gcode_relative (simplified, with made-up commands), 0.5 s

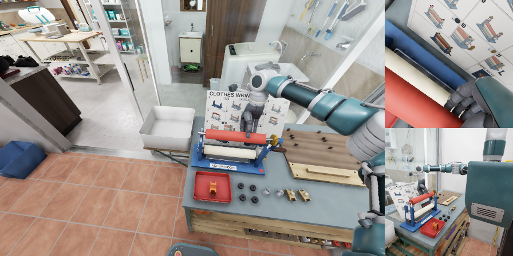R 540 -163 202, -76 -1 -65, 65 1 -76, 37, tips 14 23 124, 21 75 126, 3 75 126, -12 75 122, -28 70 109. Base. Camera 136 7 635, 69 10 -72, 14 -99 0

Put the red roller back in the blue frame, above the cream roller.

G91 G1 X-0.6 Y-0.1 Z-48.9 A0.1 B0.4 C-0.4 S21.4
